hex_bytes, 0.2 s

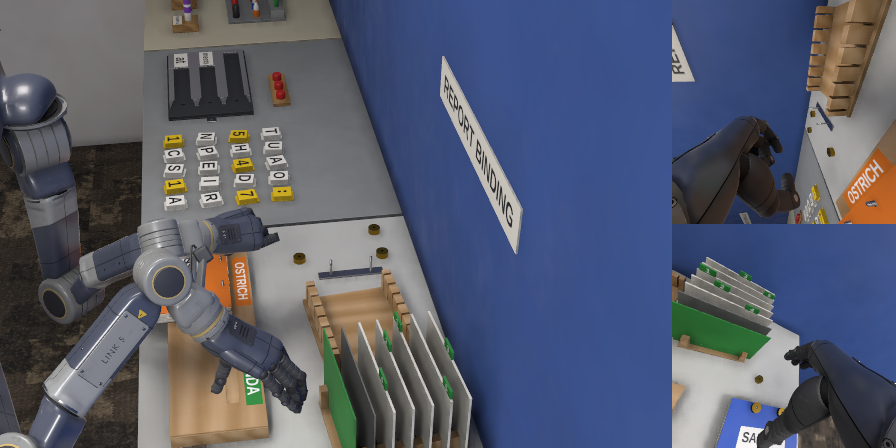R -116 1040 1053, 0 100 0, 99 0 -12, 96, tips 15 -12 123, 21 106 124, 4 106 125, -13 107 122, -28 104 102. L -163 1121 1516, 7 61 79, -98 18 -5, 17, tips 17 -24 106, 17 -69 107, 6 -44 74, -10 -40 66, -21 -40 59. Base. Camera 2135, 0 58 81, 100 0 0

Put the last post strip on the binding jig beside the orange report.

8008008008008008000008008008008008008008008008008008008008008008008396738D76018FB65AD13800800800800800800800800800800800800800800800800800800
